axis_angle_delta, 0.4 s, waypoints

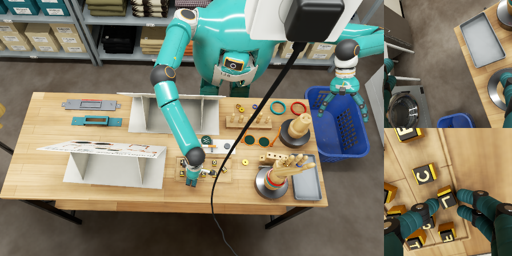R 608 -188 908, 0 0 -100, 97 -24 0, 21, tips 0 -20 146, 12 19 147, -12 19 147. L 453 346 1171, 63 17 -76, -34 -82 -46, 126, tips 0 75 145, 12 -74 147, -12 -74 147. Base. Camera 960 -209 2066, -45 1 -89, -1 100 1

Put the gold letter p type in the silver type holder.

right position: 0.0 0.0 0.0; rotation: 0.28 0.78 -0.55 0.7; gripper: 1.0; thumb: 0.0 0.7 -0.1; index: 0.0 -0.5 -0.1; middle: 0.0 -0.6 -0.1
left position: 0.0 0.0 0.0; rotation: -0.89 -0.46 -0.05 0.6
base: 0.0 0.0 0.0
